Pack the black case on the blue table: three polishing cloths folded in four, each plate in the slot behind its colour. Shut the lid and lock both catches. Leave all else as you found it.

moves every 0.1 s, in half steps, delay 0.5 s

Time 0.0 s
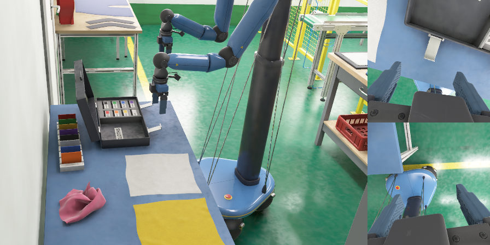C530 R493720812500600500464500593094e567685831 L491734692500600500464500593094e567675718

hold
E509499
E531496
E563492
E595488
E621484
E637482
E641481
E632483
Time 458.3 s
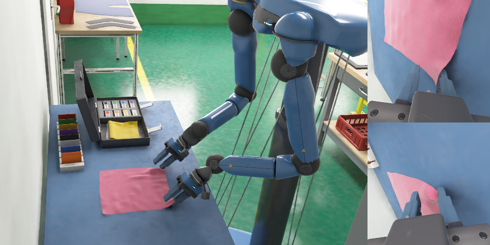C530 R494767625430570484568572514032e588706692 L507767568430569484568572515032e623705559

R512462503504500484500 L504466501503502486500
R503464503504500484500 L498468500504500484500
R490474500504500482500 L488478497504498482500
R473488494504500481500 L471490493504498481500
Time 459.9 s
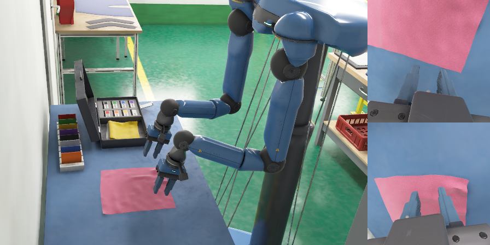C530 R484754624472596493593529521034e567710670 L498754565472596493594529521034e593710566

R468514495507500485500 L469514491502500484500
R474512496505500489500 L477512495501500488500
R486506499504500493500 L486506497500500492500
R496500499
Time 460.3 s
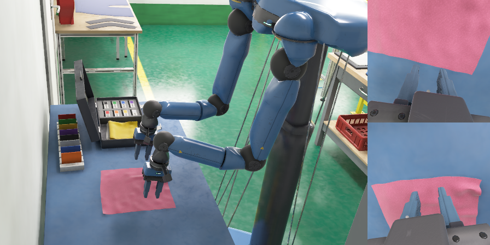C530 R476758623486599499597514521034e553709662 L489758563487599494597514521034e576709566

hold
hold
R502500500500496500500 L500500500
R500502500500478500500 L498504500
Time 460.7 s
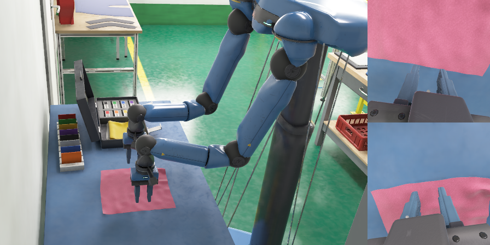C530 R469761621498600504598501522034e541705657 L482761561500600495598501522034e563705566

R500502500500454498500 L498506500
R500502500501428496500 L498506500500502500500
R500502500501408496500 L498504500
R500502500501402496500 L498504500
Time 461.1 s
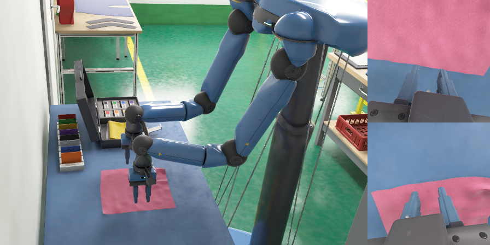C530 R468761621499600505598500522034e539704656 L482761561501600495598500522034e561705566

R502502499501402494500 L498506500500502500500
R502504499501400494500 L498506500
R500504500501400496500 L498506500
R500504500501402496500 L498506500
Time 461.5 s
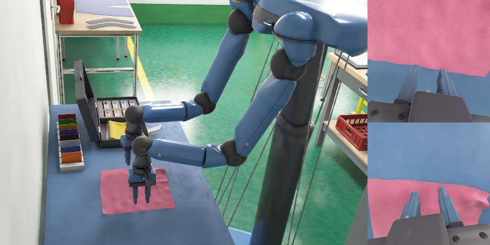C530 R468762621499600505585498553034e540704656 L482762561501600495598500521034e561705566

R500502500501402496500 L500504500500502500500
R502502499501400496500 L500502500
R502504499501400496500
R500504500501402494500
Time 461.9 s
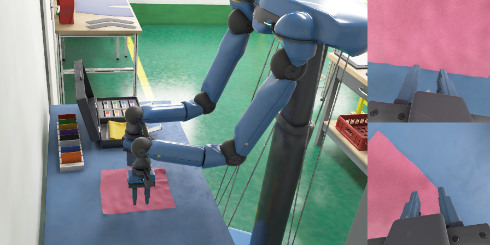C530 R468763621499600505524496597034e540704656 L481764561501600495598500520034e560705565

R500502500503402495500
R502502499501400496500
R502504499501404496500
R502502500501420496500
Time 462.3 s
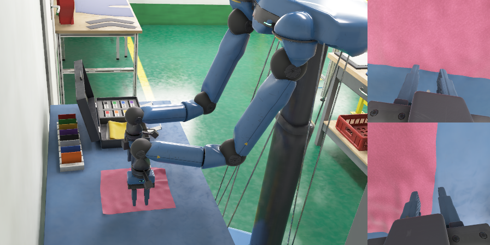C530 R468763621499600504450496586034e540704656 L481765561501600495598500519034e560704565

R500500500500440498500
R500500500500468500500
hold
hold
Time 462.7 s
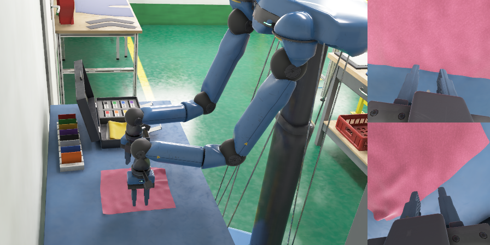C530 R469764621499600504404498527034e540704656 L481765561501600495598500519034e560704565

R500512500 L500512500
R500524500 L500524500
R500526500 L500524500
R500520500500500500500 L500520500
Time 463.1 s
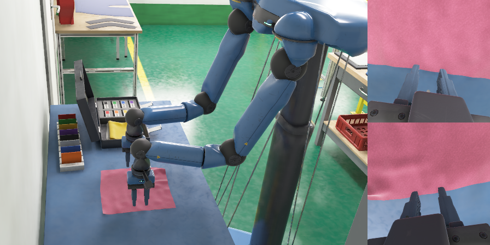C530 R469765621499600504402499481034e540704656 L481765561501600495598500519034e560704565

R500514500 L500514500
R500510500 L502508500
L500504500
hold
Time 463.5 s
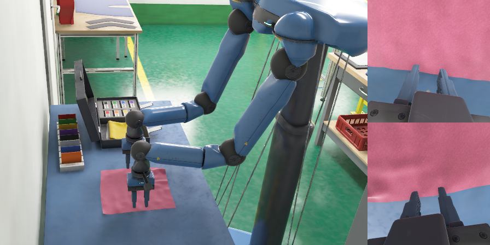C530 R469767621499600504402499481034e540704656 L481768561501600495598500519034e560704565

hold
R500502500500500500497 L500502500500500500497
L500502500500500500496
L500502500500500500508
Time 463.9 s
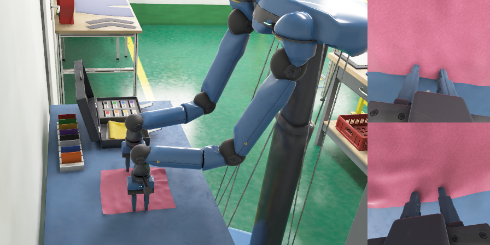C530 R469771621499600504402500481034e539704656 L481771561501600495598500519034e560704565

R500502500500500500508
hold
R500502500500500500497 L500502500500500500497
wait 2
R500500500500500500497 L502502500498500500497
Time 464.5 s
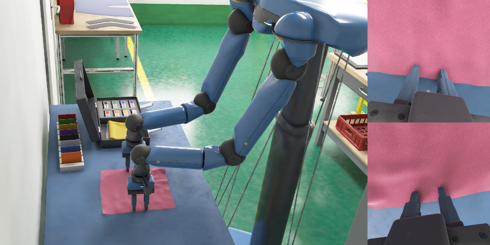C530 R469771621499600504402499481034e539704656 L481771561501600495598500519034e560704565

hold
R500502502502500500497 L500502500500500500497
hold
R500502500500500500497 L500502498500500500497
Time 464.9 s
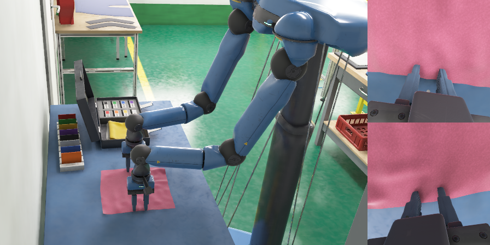C530 R469771621499600504402500481028e539704656 L481771561501600495598500519027e560704565

hold
R500502500500500500497 L500502500500500500497
hold
R500502500500500500497 L502502500500500500497
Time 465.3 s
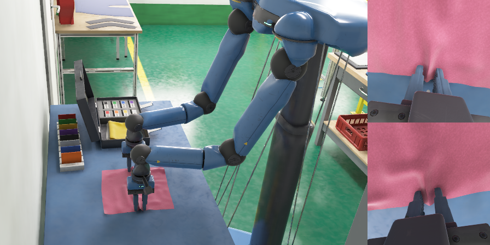C530 R469771621499600505402500481022e539704656 L481771561501600495598500519021e560704566

hold
R500500500500500500497 L500502500500500498497
hold
R500502500500500500497 L500502500500500500497
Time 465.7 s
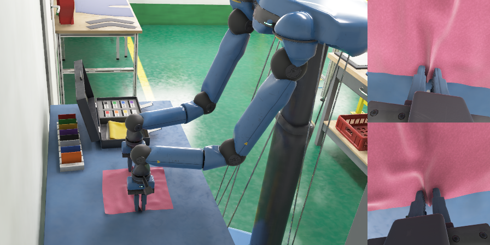C530 R469771621499600504402500481016e539704656 L481771561501600495598500519015e560704565

hold
R500500500500500500497
hold
hold
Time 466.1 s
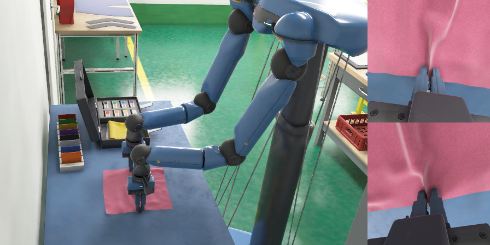C530 R469771621499600504402500481010e540704656 L481771561501600495598500519008e560704565

hold
hold
R500502500500500500508
hold
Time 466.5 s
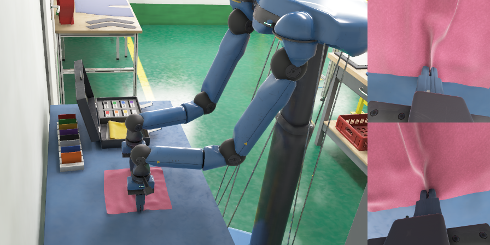C530 R469771621499600504402500481002e540704656 L481771561501600495598500519002e560704565

hold
hold
hold
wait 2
R500500500502500500505 L500502500500500500497
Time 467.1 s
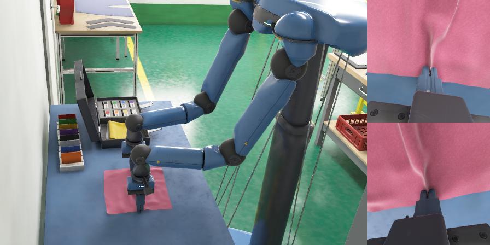C530 R469771621499600504402500481002e540704656 L481771561501600495598500519002e560704565

R500498500 L500500500
R500486500497500503500 L502486499499500504500
R500468500496500507500 L502468500500500508505
R500450502496500509500 L502450500502500511500
R502440500493500511500 L500438500501500513500
R502436500493500513500 L500436500501500515500
R502436500493500515500 L500436500501500515500
R505438497493502515500 L499440496500504516500
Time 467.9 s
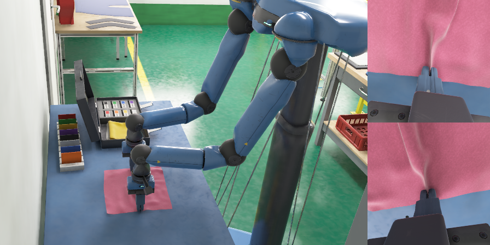C530 R469769621497600503402498481002e542705657 L481769561499600495598502519002e562705565

R510442494493506515500 L494442490502508517500
R517448490494510517500 L493446486502512517500
R522450485494512517500 L492450482502516519500
R524452485494514519500 L492452480501516521500
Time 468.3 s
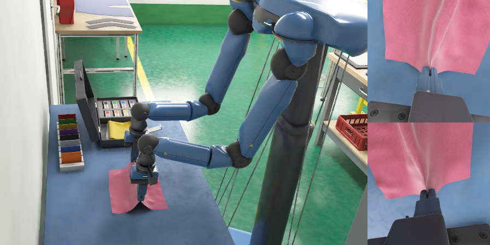C530 R469757621489599499402489482002e545707659 L481757561490599496598511519002e566707565

R524454483494514519500 L492454482501516521500
R528464478496514516500 L495462476502516517500
R531474470497514512500 L501474467504516511500
R536486459499512506500 L509486461503514507500
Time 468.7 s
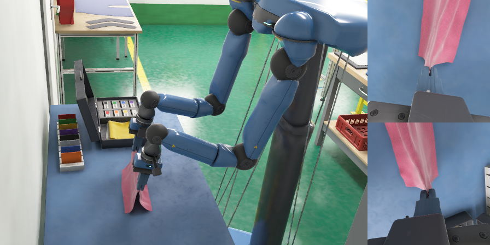C530 R471744620476597495404476487002e552708661 L480744559477597498596523513002e571708565

R539496454499512504500 L514496456499512504500
R540498452500512502500 L517500453499510504500
R542498452500512502500 L517498453499510504500
R542498452501510502500 L517498455500512502500
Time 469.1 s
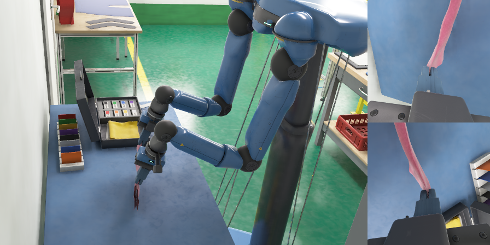C530 R477734615463593494407463498002e558709663 L478734554463593503593537502002e574708563

R540500450501510502500 L517498455500512502500
R540500450500512502500 L515498454500512502500
R540498450500512502500 L515498454501512502500
R540498450500512502500 L517498455501512502500
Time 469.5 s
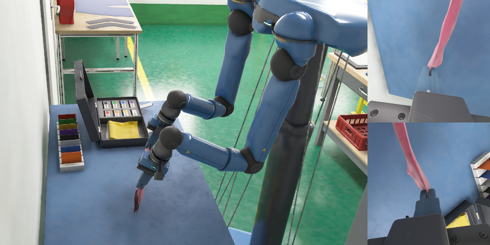C530 R486732604458591498409459509002e560709661 L481732543459591509591542492002e576709561

R540498452500510502500 L516500457499510504500
R534498461500508502500 L514498464500508502500
R523498470500508502500 L510498476500506502500
R513500487 L505498487500504502500
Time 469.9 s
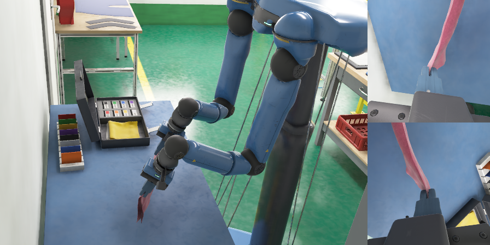C530 R494732595456590502411457515002e559709656 L485732534459590512589543485002e576709559

hold
R500498500
hold
R500500500
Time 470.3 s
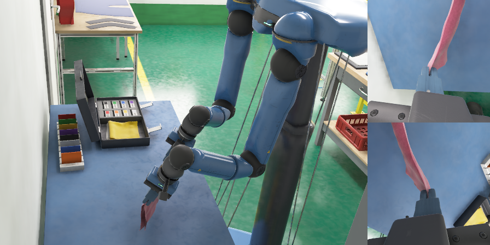C530 R503732584455589506414455522002e559707650 L488732525458589516587545478002e576708556

hold
hold
hold
hold
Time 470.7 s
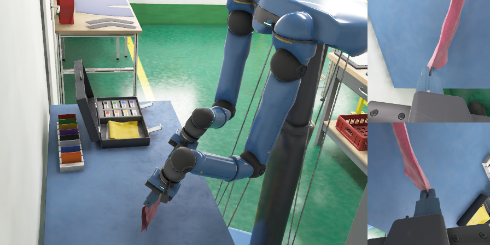C530 R504732582455589506414455524002e559707648 L489732523457589517586546476002e576708555

hold
hold
hold
hold
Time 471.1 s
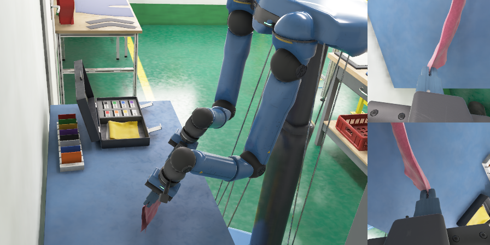C530 R504732582455589506414455524002e559707648 L489732523457589517586546476002e576708555

hold
hold
hold
hold
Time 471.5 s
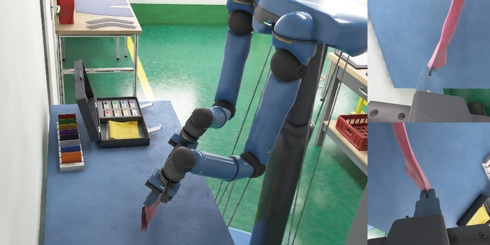C530 R504732582455589506414455524002e559707648 L489732523457589517586546476002e576708555

hold
B500500499
B497502493
B493506481
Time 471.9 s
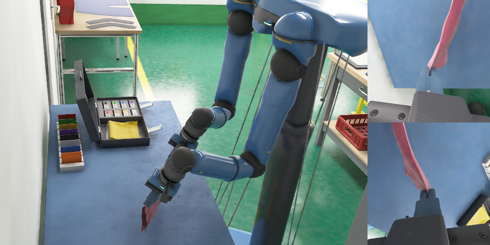C530 R504732582455589506414455524002e559707648 L489732523457589517586546476002e576708555

B489510468
B485514457
B481517448
B478520439
B476522433
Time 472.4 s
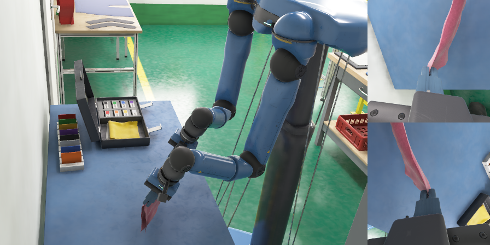C530 R504732583455589507415455526002e560707648 L488732525458589517585545475002e576708555

B475523428
B475524426
B475524426
B476523429
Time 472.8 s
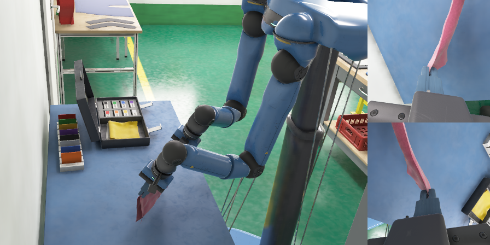C530 R508732592456589513419455538002e571707649 L483732537461589523581545463002e575708554

B477521434
B479519440
B483516449
B486512459
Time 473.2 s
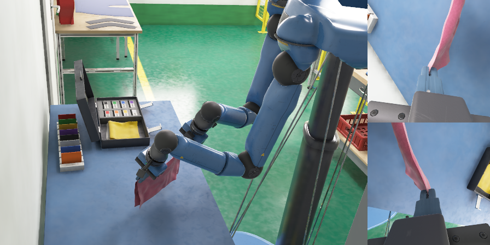C530 R518732607461589524431455557002e595707645 L480731559468589532569546444002e572708553

B490509471
B494505484
hold
hold
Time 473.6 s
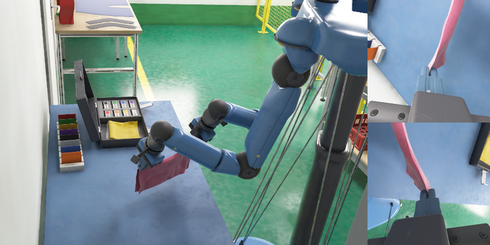C530 R526731615466589530442454567002e607707640 L481731574473589537558546433002e571708553

hold
hold
hold
hold
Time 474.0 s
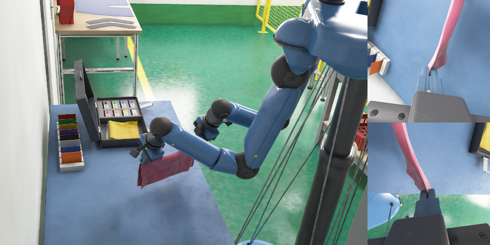C530 R530732618468589533447454572002e614707636 L482732581476589539553546429002e570708553

hold
hold
hold
hold
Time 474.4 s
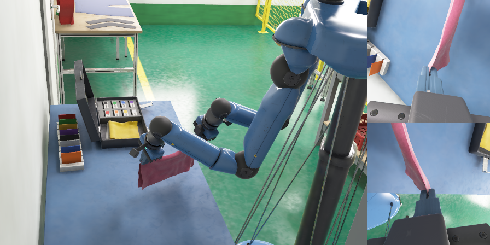C530 R530732618468589533447455572002e614707636 L482732581476589539553546429002e570708553

hold
hold
hold
hold
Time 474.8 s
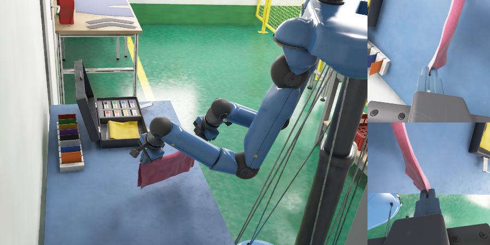C530 R530732618468589533447455572002e614707636 L482732581476589539553546429002e570708553

R504512505499500498500 L501510506499502498500
R509524509498502496500 L504524514498502496500
R511532515497504497500 L506534522497504497500
R516536519495506498500 L509536529495506498500
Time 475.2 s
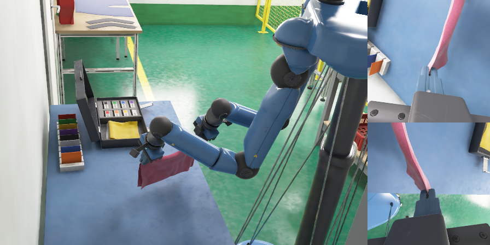C530 R530732618468589533447455572002e614707636 L482732581476589539553546429002e570708553

R522528528494508496500 L511526539495508498500
R526516532496508495500 L515516548494508496500
R528512536496508495500 L517510552494508496500
R528512536494510496500 L517510552497510497500
